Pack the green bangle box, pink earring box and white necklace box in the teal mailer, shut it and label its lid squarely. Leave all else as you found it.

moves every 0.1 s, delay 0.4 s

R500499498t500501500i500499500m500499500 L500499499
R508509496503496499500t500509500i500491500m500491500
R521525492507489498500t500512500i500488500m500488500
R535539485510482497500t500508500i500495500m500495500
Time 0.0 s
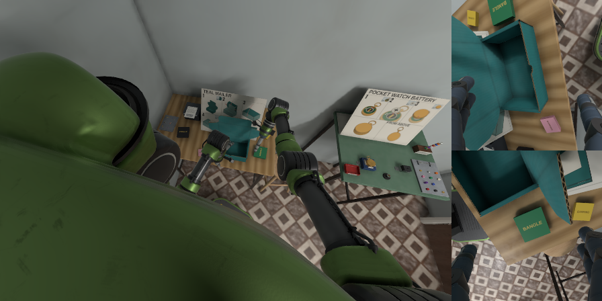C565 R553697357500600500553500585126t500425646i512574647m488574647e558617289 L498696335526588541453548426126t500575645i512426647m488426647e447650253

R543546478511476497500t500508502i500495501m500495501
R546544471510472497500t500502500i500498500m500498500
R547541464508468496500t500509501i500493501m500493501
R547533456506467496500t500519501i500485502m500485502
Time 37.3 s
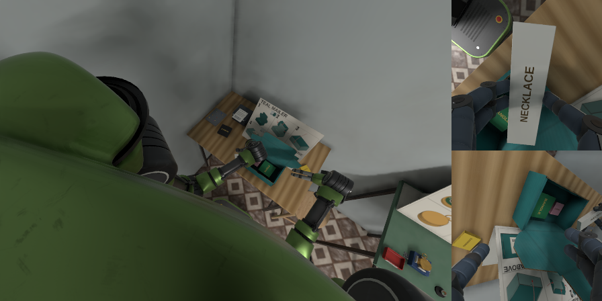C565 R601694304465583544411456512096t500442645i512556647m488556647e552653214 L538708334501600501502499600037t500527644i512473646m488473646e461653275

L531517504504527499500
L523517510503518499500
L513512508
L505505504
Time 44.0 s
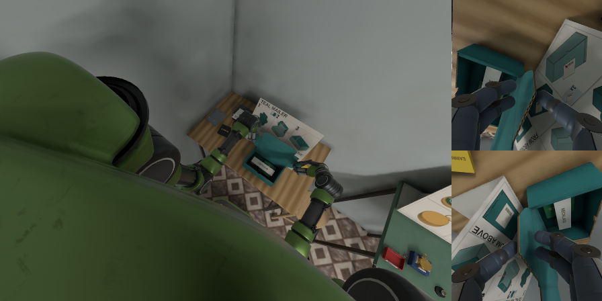C565 R601698320466579551416500445018t500482646i512518647m488517647e552653213 L543698366521597492535500594024t500520646i512479647m488479647e471652287

Rt500501500i500495500m500499500 Lt500494500i500505500m500505500
Ri500495500m500499499 Lt500499500i500505500m500505500
Rt500502499i500497500m500497499 Li500505500m500506500
Rt500510496i500495498m500491497 Li500505500m500501500
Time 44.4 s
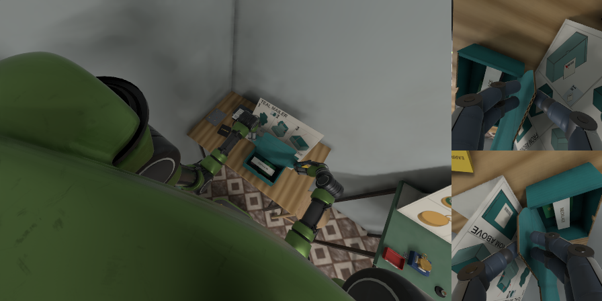C565 R601698320465579551417499444006t500488646i512512647m488510647e552653214 L543698366521597492535500594011t500513646i512485647m488484647e471652288

Rt500518492i500490495m500485494 Li500506500m500500499
Rt500522488i500487492m500481491 Lt500490496i500505498m500507497
Rt500520489i500487493m500481491 Lt500483492i500509495m500513495
Rm500480491 Lt500478488i500513492m500519492
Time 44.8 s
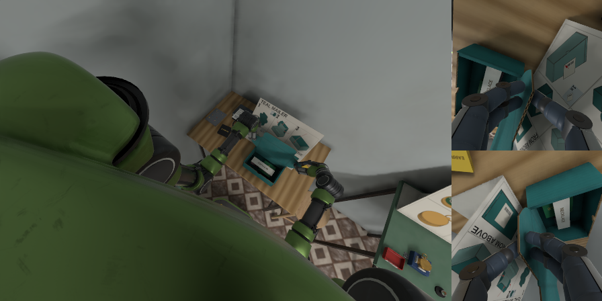C565 R601698320465579551417499444003t500488646i512507647m488510647e552653214 L543697366521597492535500594004t500511646i512490647m488488647e471652288

hold
Rm500481491 Lt500481490i500514493
hold
R500499499
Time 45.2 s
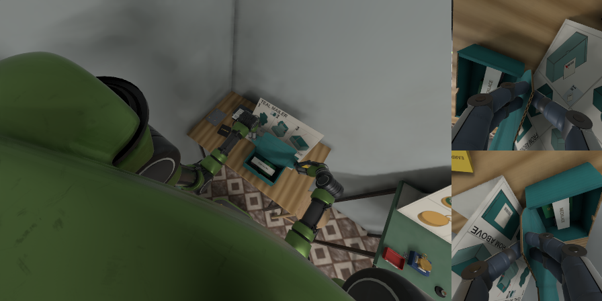C565 R601698320465579551417499444000t500492645i512505645m488509647e552653214 L543698366521597492535500594000t500508645i512495646m488490647e471652288

hold
L499498499
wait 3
R496499496500509499500 L497499496500491500500
R492500493500518499500 L495499493500483500500
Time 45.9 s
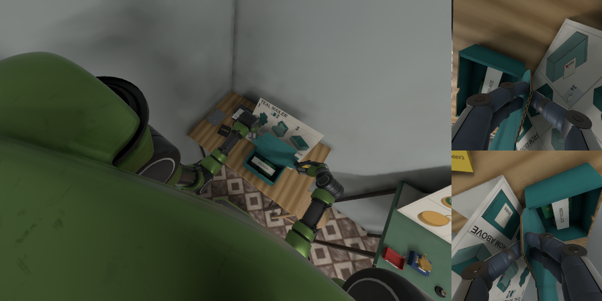C565 R601698320465579551417499444000t500492645i512505645m488508647e552653214 L543697366521597492535500594000t500507645i512495646m488490647e471652288

R487500490500525499500 L494499489500476500500
R485499490501528499500 L494499487501473499500
R484499491501529499500 L495499485501471499500
R484500493502529499500 L496500485501471498500
R484500495503529498500 L497501485502471498500i500513493m500519491
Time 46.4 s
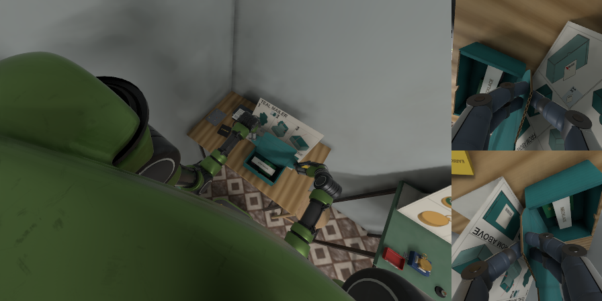C565 R600698319469579553413499451000t500492645i512505645m488508647e550653211 L543697365521597493528501596000t500507645i512495646m488490647e470652286

R484501495504529498500 L499501485502471497500
R483501496505530498500 L500501484503471497500
R482502497505530498500 L500501483503471496500
R480503498506529497500 L501502481503471495500
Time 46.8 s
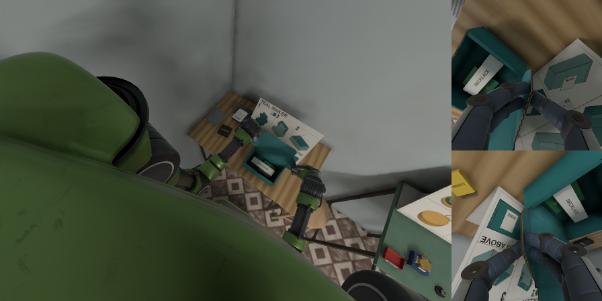C565 R596698317488579560402500481000t500492645i512505645m488508647e547652202 L541697362523597501497500600000t500507645i512495645m488490647e468652283

R479504499507528497500 L502503480504471494500
R478505500508528497500 L503504480504472493500
R478506500510527497500 L503505480505473492500
R477509500513525496500t500519491i500485493 L502508479507479489500
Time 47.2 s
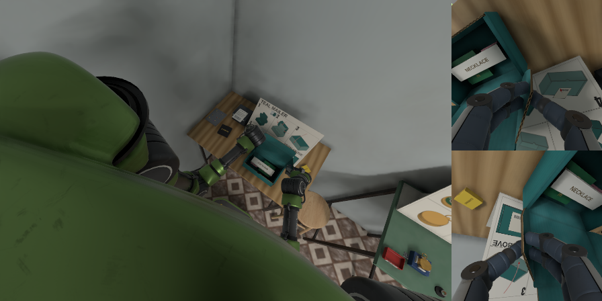C565 R591699315511576564401503514000t500492645i512505645m488508647e549651197 L541698357525596512465497593000t500508645i512495645m488491646e466653280

R476512498516522493500 L500511477511485487500
R478517494519515490500 L496515477515492485500m500515492
R481521489521508486500 L492518478519496483500
R485525487522503484500t500519490i500484492m500485493 L490522480521499482500
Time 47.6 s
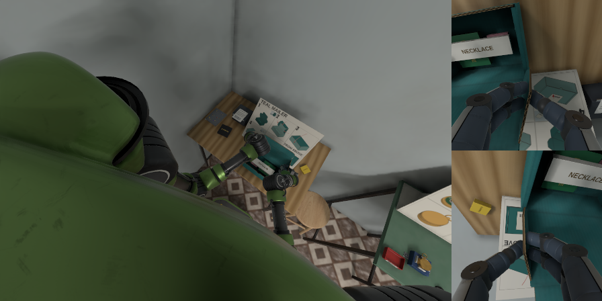C565 R584700315537568563413503548000t500492645i512506646m488506647e555652203 L542699351526593527433497575000t500508645i512494646m488492646e464653277

R488528487522500483500 L489524482522501482500i500517492m500513493
R490531488520499484500 L489527484520501483500
R492532488516499487500 L489528486517501486500
R495524492510500492500 L493522490511501491500
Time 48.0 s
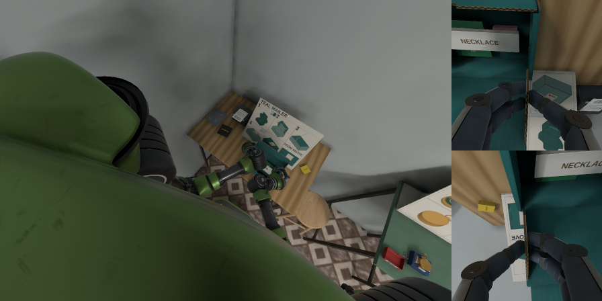C565 R579705313556547568422501563000t500492645i512506646m488505646e556653207 L541704344537581546425497566000t500508645i512493646m488494646e453653271

R498514495504500496500
hold
R500504499 L500502498500501500500
L500501498
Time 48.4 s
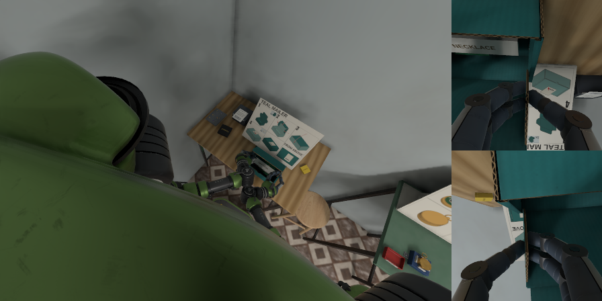C565 R576712309561522576422500563000t500492645i512507646m488505647e556653211 L538711341549563561424496565000t500508645i512493646m488494646e445652270

hold
hold
Ri500483491m500486493 Lt500491496i500509496m500506497
Lt500501500i500501500m500501500
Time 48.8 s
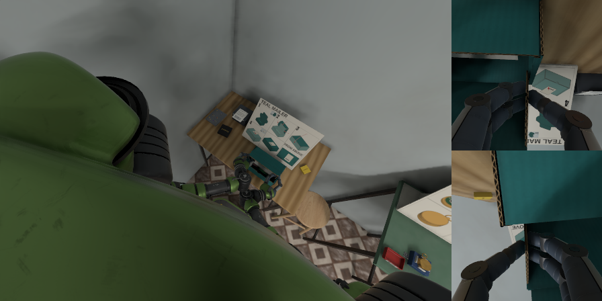C565 R575715308562516577422500563000t500492645i512507646m488505647e555653214 L537714340552557564425495566000t500508645i512493646m488494645e444652270

Lt500501500i500499500m500499500
Lt500502500i500497500m500497500
Lt500502500i500496500m500496500
Lt500507500i500491500m500491501
Lt500517499i500484500m500483501
Lt500521499i500484500m500483501
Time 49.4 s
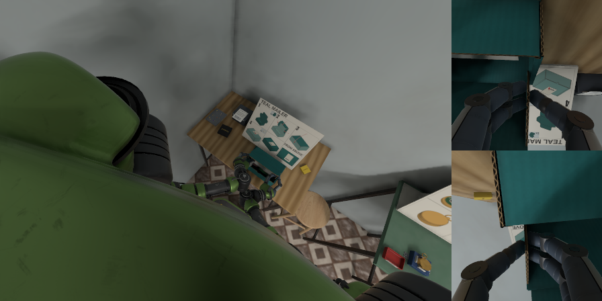C565 R575715308562516577422500563000t500492645i512507646m488505647e554653214 L537714339552557563425495566001t500510645i512492647m488493646e444652270

Lt500513500
Lt500504500
Lm500497500
Ri500482490
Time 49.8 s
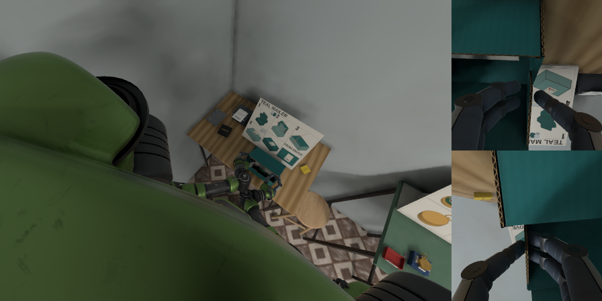C565 R575715308562516577422500563000t500492645i512507646m488505647e554653214 L537714339552557563425495566023t500522645i512481647m488482646e444652270

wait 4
L495494493
L486484483
L478475473495499497500
L475469467487496493500
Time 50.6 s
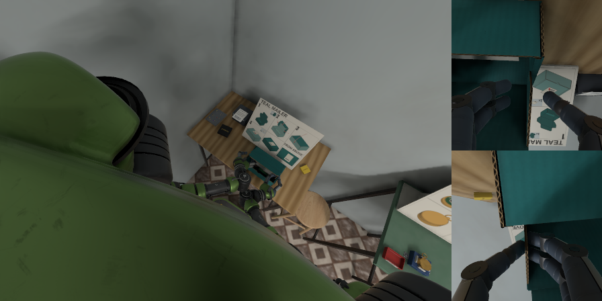C565 R575715308562516577422500563000t500492645i512507646m488505647e554653214 L537714339552558563425495566041t500530645i512472647m488472647e444652270

L477465464478494488500
L480461463472493484500
L487457465469492481500
L495453471468491480500
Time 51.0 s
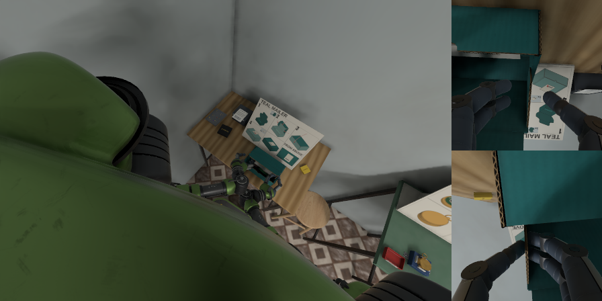C565 R575715308562516577422500563000t500492645i512507646m488505647e554653214 L531708332553559561424501565041t500530645i512472647m488472647e434649269

L506451480469489479500
L517452490469488479500
L527455499470488478500
L534459506470488478500
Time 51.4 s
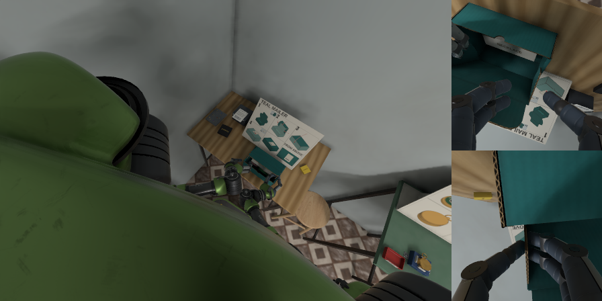C565 R575715308562516577422500563000t500492645i512507646m488505647e555653214 L526695321560566546422535551041t500530645i512472647m488472647e423645266

Rt500518491i500481489m500486493 L540465512470488477500
L547471517470489477500
L551478520470490477500
L552484522470491478500
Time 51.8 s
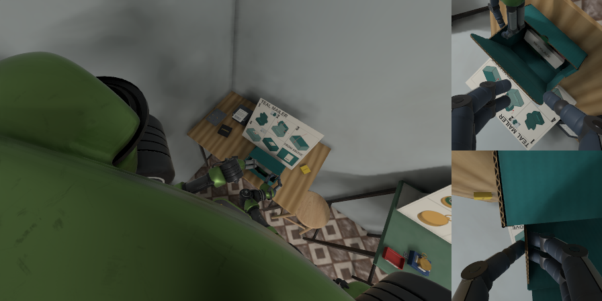C565 R575715308562516577422500563000t500492645i512507646m488505647e555653214 L532681318569564534428564527041t500530645i512472647m488472647e426646261

L544493518470492479500
L532502510471493481500
L515512498477496484500
L499520487487501487500
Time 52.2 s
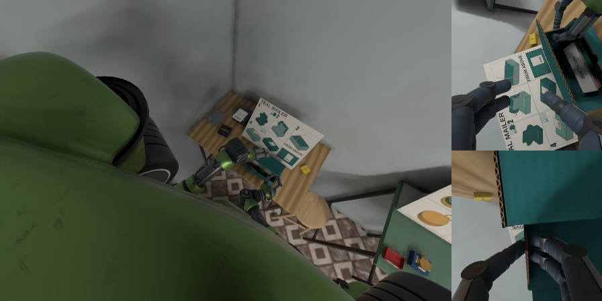C565 R575715308562516577422500563000t500492645i512506646m488505646e554653214 L550671324582552522449585488041t500530645i512472647m488472647e446652265

L488527479497504489500
L483530476504506490500
L484532476509507488500
L486532478515508484500
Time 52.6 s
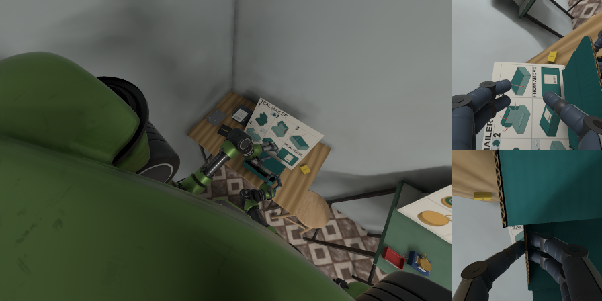C565 R575715308562516577422500563000t500492645i512506646m488506646e554653214 L557674325591540513467586462040t500530645i512472647m488472647e451652266

L489532482518509482500t500501501
L491529485520509481500
L494522490517507484500
L497513494511504490500
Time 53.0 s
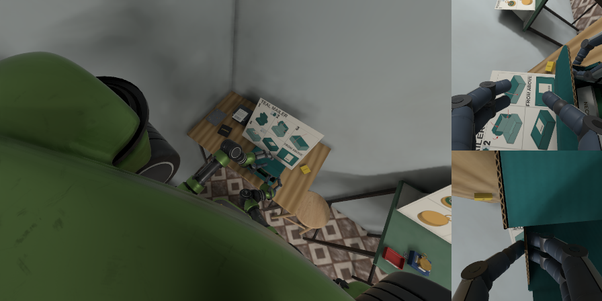C565 R575715308562516577422500563000t500492645i512506646m488506646e554653214 L553683318596527508477593470038t500528645i512472647m488472647e443650257

Lt500503501
L500502499502501499500
hold
Lt500503500
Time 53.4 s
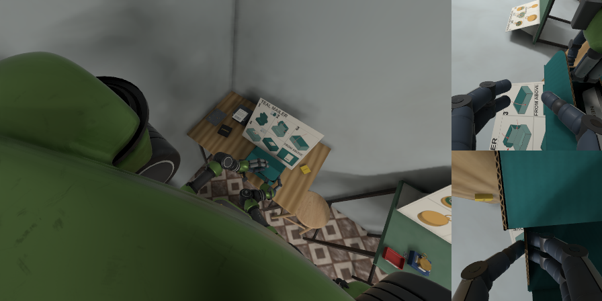C565 R575715308562517577422500563000t500492645i512506646m488505646e554653214 L550690314600508503493599490038t500528645i512472647m488472647e439648252

hold
Rt500514494i500485492m500490496
Rt500505498i500495498m500496499 Lt500503500
Rt500499500i500501500m500501500
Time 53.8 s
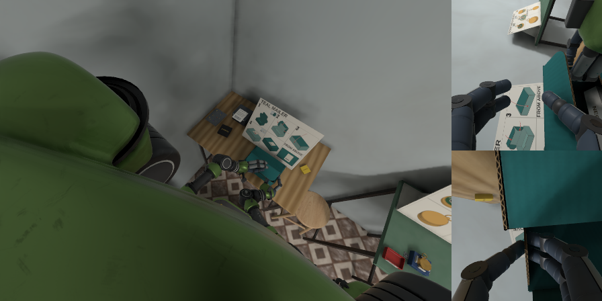C565 R575715308562517577422500563000t500492645i512506646m488506646e554653214 L550691314600507503494599492039t500528646i512472647m488472647e439648252

Rt500498500i500502500m500502500 Lt500503500
Rt500497500i500504500m500503500
Rt500497499i500505500m500504500
Rt500490499i500510500m500512499
Ri500509501m500511500
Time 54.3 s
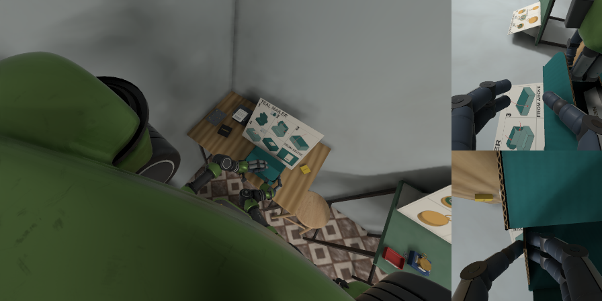C565 R575715308562517577422500563000t500490646i512507646m488507647e554653214 L550691314600507503494599492040t500529646i512472647m488472647e439648252

Rt500494500i500507500m500508500 Lt500501500
Ri500504500
hold
hold
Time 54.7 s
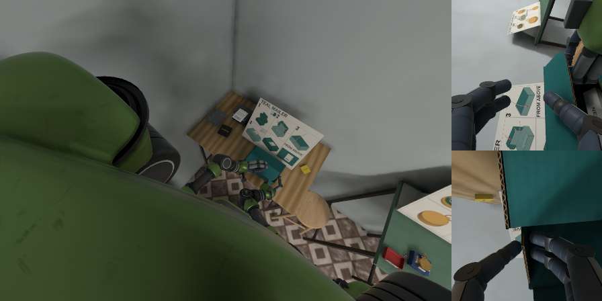C565 R575715308562517577422500563014t500483645i512514646m488514646e554653214 L550691314600507503493599492041t500530646i512472647m488472647e439648252

Lt500501500
Lt500501500
R498499497 Lt500500499
R489497486 Lt500500499
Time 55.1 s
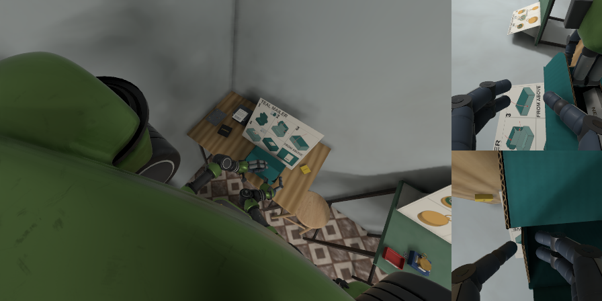C565 R575715308562517577422500563023t500479645i512520646m488519647e554653214 L550691313600507503493599492041t500530645i512472647m488472647e439648252

R481495473499499501500 Lt500501500
R482495461493497506500 Lt500501501
R491496457487495512500
R513500462480495519500 L500500499
R532503472477495523500
R546503490478498525500
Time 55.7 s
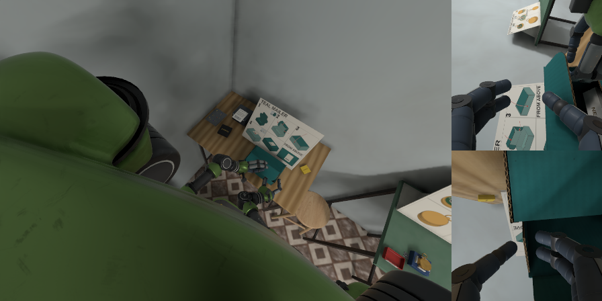C565 R570714301561520577422500562023t500479645i512520646m488519647e558653209 L550691313600507503493599492040t500529645i512472647m488472647e439648252

R550500505480500524500 Lt500502501
R550495523483501523500
R549491537484500522500
R546488549485497523500
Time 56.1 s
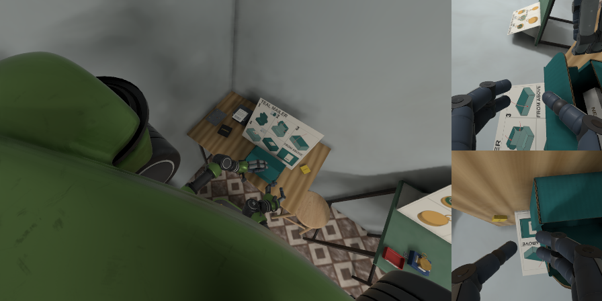C565 R578716291549551571419496559023t500479645i512520646m488519647e563649190 L550691314600507503493599492039t500529645i512472647m488472647e439648252

R541487557485495524500
R531489562486493526500 Lt500501500
R520493565486491527500
R507497567486489527500
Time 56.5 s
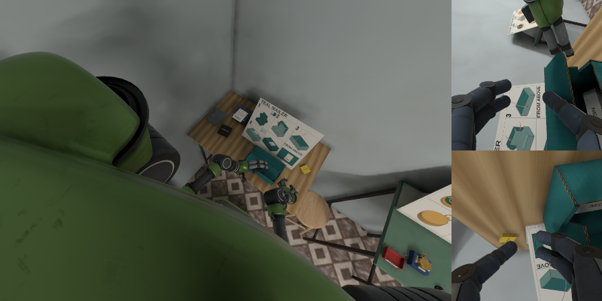C565 R591715299534573560421487560023t500479645i512520646m488519647e553650191 L550691314600507503493599492040t500529646i512472647m488472647e439648252

R496499567486488527500
R486503564486487527500 Lt500502499
R480509560485486527500
R478519548487487524500
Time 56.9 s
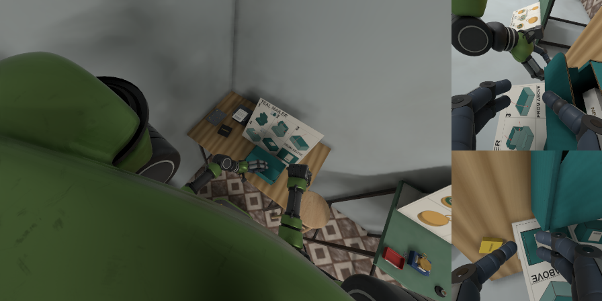C565 R600713322501589546422472556023t500479645i512520646m488519647e557653225 L550691313600507503493599492040t500529646i512472647m488472647e439648252

R477530534490490520500
R478535516493494514500
R480532502
R482523492499499503500 Lt500501501
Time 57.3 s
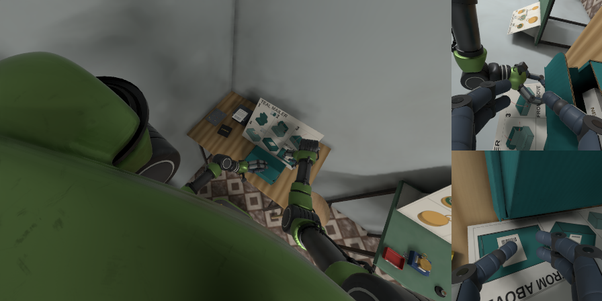C565 R595716340471591531425459551023t500479645i512520646m488519647e566647248 L550691313600507503493599491040t500529645i512472647m488472647e439648252

R484513486
R488506487
R493502491
hold
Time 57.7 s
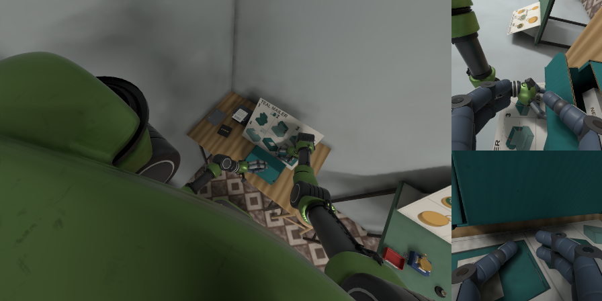C565 R588726345455587521428451549023t500479645i512520646m488519647e572636267 L550691313600507503493599491040t500529645i512472647m488472647e439648251

Ri500501501
hold
hold
L496501497507503494500
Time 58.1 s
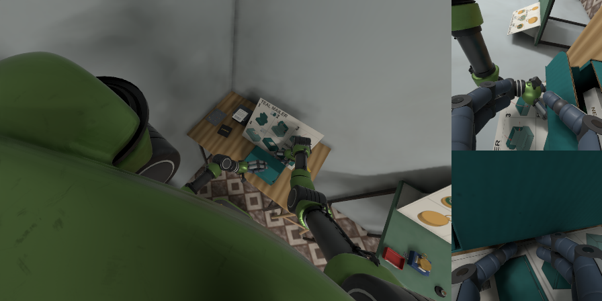C565 R585728343455587522428451549023t500479645i512519646m488519647e570638264 L550691313600507503493599492040t500529646i512472647m488472647e439648252

L492503493514507489500
L489505491520509484500
R498501497 L488506490523510483500
Ri500501501 L490509493523509483500t500501500
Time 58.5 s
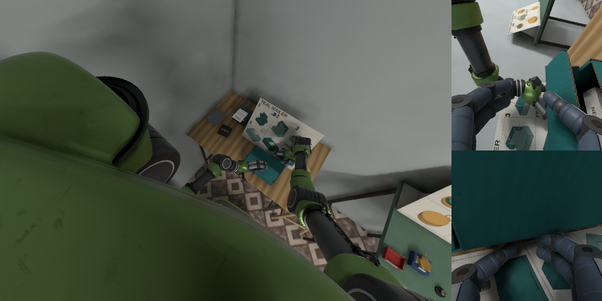C565 R584728343455587522428450549023t500479645i512519646m488519647e570638263 L550691313600507503493599492040t500530646i512472647m488472647e439648251

L493514496521508485500
L501520505517505487500
Ri500502501 L508524512513503490500
L515523520
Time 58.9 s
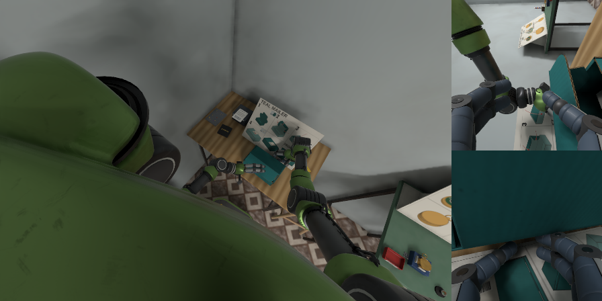C565 R584728342455587522428450549023t500479645i512519647m488519647e570638263 L547692310599491492510599512040t500529646i512472647m488472647e440647249

L518520521
L514513516502500499500
Ri500501500 Lt500502500
hold
